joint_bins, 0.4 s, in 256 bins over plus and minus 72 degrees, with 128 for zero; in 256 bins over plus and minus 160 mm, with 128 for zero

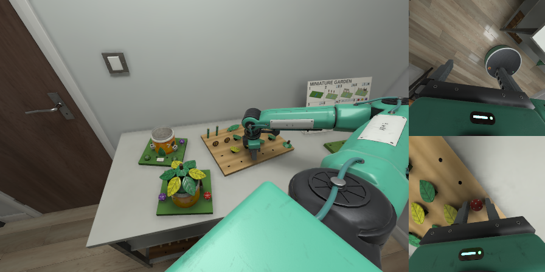R joints 71 93 -91 120 -103 85 -16, 352 -538 44, -17 -17 -97, -71 71 0, 39. L joints 31 114 -19 121 115 -91 21, 359 502 314, 0 0 -100, 0 -100 0, 110. Torso joints 603. Base. Head -38 42. Camera 118 -51 601, 58 -46 -67, -61 -79 0

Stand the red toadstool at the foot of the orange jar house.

128 128 128 128 128 128 128 40 128 128 128 128 128 128 128 255 128 128 128 128 128 128
